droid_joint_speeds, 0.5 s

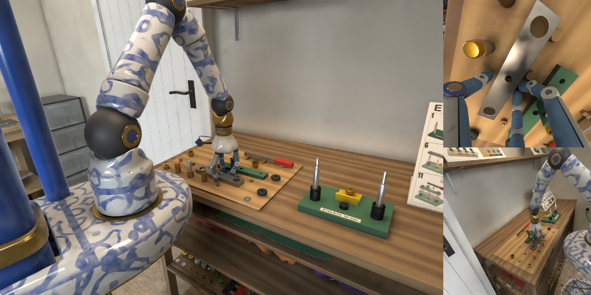R joints -21 34 -10 121 15 25 -10, 439 89 24, 0 1 -100, 99 17 0, 35, tips 0 -54 147, 11 6 147, -10 6 147. Torso joints 534. Base. Camera -104 -559 464, 59 72 -38, 76 -65 -6

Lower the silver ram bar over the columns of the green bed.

[0.00, 0.00, 0.00, 0.01, 0.00, -0.01, 0.00, 0.81, 0.000, 0.010, 0.000, -0.010, -0.006, 0.000, 0.007, -0.005, -0.001, 0.000, 0.000, 0.000, 0.000]
